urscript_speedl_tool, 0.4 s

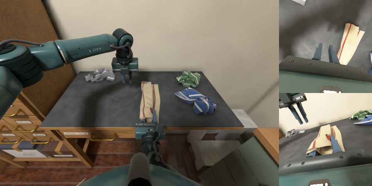R 40 406 324, 1 1 100, 100 3 -1, 35. L -62 337 469, 0 98 17, 100 0 -1, 22. Base. Head 0 42. Camera 1291, 0 67 74, 100 0 0

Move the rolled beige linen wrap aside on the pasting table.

speedl(in_tool([0.001, 0.010, 0.001, 0.01, 0.00, 0.66]), a=5) # right
rq_move(197) # right
speedl(in_tool([0.000, 0.000, 0.000, 0.00, 0.00, 0.00]), a=5) # left
rq_move(204) # left
set_base([0.000, 0.000, 0.000])
set_head([0.00, 0.00])
